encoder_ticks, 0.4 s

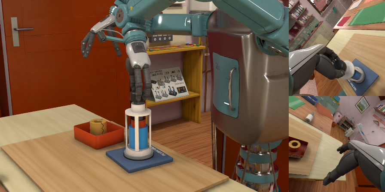R joints 96 44 -63 116 62 -98 63, 526 -182 260, 0 0 -100, 100 0 0, 96, tips 15 -12 123, 21 106 124, 4 106 125. L joints 133 15 -124 97 111 -101 164, 474 176 201, 0 0 -100, 13 -99 0, 34, tips 15 -22 124, 22 -71 126, 4 -70 125. Torso joints 252. Base. Camera 670 1128 447, -21 -94 -25, -98 22 -1
3135,2549,1328,3363,2756,933,2760,96,15,-12,123,21,106,124,4,106,125,3560,2220,636,3151,3310,901,3910,34,15,-22,124,22,-71,126,4,-70,125,252,0,0,2048

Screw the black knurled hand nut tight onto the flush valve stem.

3135,2548,1328,3361,2756,933,2759,96,15,-12,123,21,106,124,4,106,125,3554,2218,633,3148,3306,905,3911,19,17,-45,118,20,-54,121,4,-62,123,252,0,0,2048
